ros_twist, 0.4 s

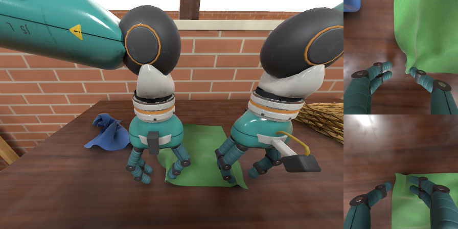R 359 -152 29, 0 0 -100, 0 100 0, 36, tips 0 -27 145, 12 26 147, -12 26 147. L 357 26 29, 0 0 -100, 0 -100 0, 37, tips 0 28 146, 12 -26 146, -12 -26 147. Base. Head 0 29. Camera 199 0 259, 88 0 -48, 0 -100 0

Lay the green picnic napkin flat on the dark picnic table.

right_twist: {linear: {x: -0.006, y: 0.011, z: 0.084}, angular: {x: 0.00, y: 0.00, z: 0.00}}
right_gripper: {position: 0.036}
right_thumb: {thumb_x: 0.000, thumb_y: 0.000, thumb_z: 0.000}
right_index: {index_x: 0.000, index_y: 0.000, index_z: 0.000}
right_middle: {middle_x: 0.000, middle_y: 0.000, middle_z: 0.000}
left_twist: {linear: {x: 0.058, y: 0.001, z: 0.094}, angular: {x: 0.00, y: 0.00, z: 0.00}}
left_gripper: {position: 0.037}
left_thumb: {thumb_x: 0.000, thumb_y: 0.000, thumb_z: 0.000}
left_index: {index_x: 0.000, index_y: 0.000, index_z: 0.000}
left_middle: {middle_x: 0.000, middle_y: 0.000, middle_z: 0.000}
cmd_vel: {linear: {x: 0.000, y: 0.000}, angular: {z: 0.000}}
head: {pan: 0.00, tilt: 0.00}
